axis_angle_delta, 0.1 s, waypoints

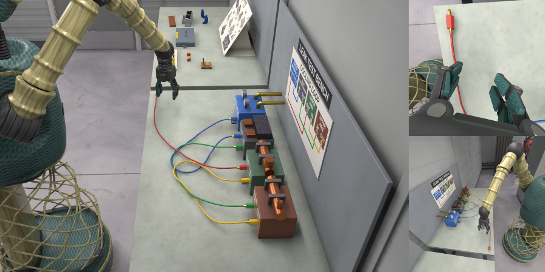R 668 133 938, 3 5 -100, 82 -57 0, 69. Base. Camera 336 -1465 1938, 25 75 -61, 95 -30 1

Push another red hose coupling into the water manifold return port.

position: -2.5 9.3 -1.6; rotation: 0.08 -0.01 1.00 6.0
base: 0.0 0.0 0.0
